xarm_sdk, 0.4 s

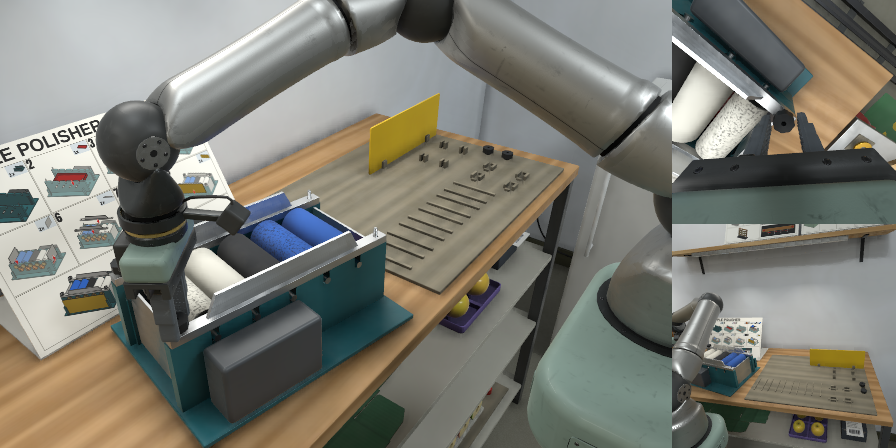R 496 376 973, 0 0 -100, -59 81 0, 33. Base. Camera 36 661 1408, 53 -68 -52, -79 -61 0
arm.set_servo_cartesian([496.5, 376.3, 972.6, -179.8, -0.1, -143.7])
arm.set_gripper_position(257)
base.move(0.0, 0.0, 0.0)

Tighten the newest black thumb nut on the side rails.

arm.set_servo_cartesian([496.5, 375.7, 972.9, -179.8, -0.1, -143.7])
arm.set_gripper_position(2)
